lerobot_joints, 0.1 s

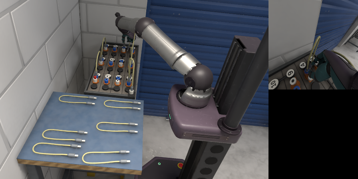R joints 47 75 -31 37 -8 51 109, 401 -697 91, 29 -32 -90, -83 -55 -6, 10, tips 15 29 124, 15 65 125, 7 44 74, -10 40 66, -22 40 59. Torso joints 717. Base. Camera 331 763 792, -1 -79 -61, -99 -5 9
{"j1.pos": 47.1, "j2.pos": 75.2, "j3.pos": -31.0, "j4.pos": 36.8, "j5.pos": -7.8, "j6.pos": 50.7, "j7.pos": 109.2, "grip.pos": 11, "thumb_x.pos": 14.8, "thumb_y.pos": 29.0, "thumb_z.pos": 124.0, "index_x.pos": 15.4, "index_y.pos": 65.0, "index_z.pos": 125.3, "middle_x.pos": 6.9, "middle_y.pos": 43.8, "middle_z.pos": 74.4, "ring_x.pos": -9.6, "ring_y.pos": 39.9, "ring_z.pos": 66.4, "little_x.pos": -21.7, "little_y.pos": 39.5, "little_z.pos": 59.3, "t1.pos": 717.4, "forward.pos": 0.0, "left.pos": 0.0, "turn_left.pos": 0.0}

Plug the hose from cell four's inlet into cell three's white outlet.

{"j1.pos": 55.1, "j2.pos": 74.2, "j3.pos": -23.1, "j4.pos": 34.4, "j5.pos": -4.9, "j6.pos": 50.4, "j7.pos": 91.6, "grip.pos": 11, "thumb_x.pos": 14.7, "thumb_y.pos": 29.2, "thumb_z.pos": 124.0, "index_x.pos": 15.3, "index_y.pos": 65.0, "index_z.pos": 125.3, "middle_x.pos": 6.7, "middle_y.pos": 44.1, "middle_z.pos": 74.6, "ring_x.pos": -9.7, "ring_y.pos": 39.9, "ring_z.pos": 66.5, "little_x.pos": -21.6, "little_y.pos": 39.5, "little_z.pos": 59.4, "t1.pos": 717.7, "forward.pos": 0.1, "left.pos": 0.1, "turn_left.pos": 0.1}
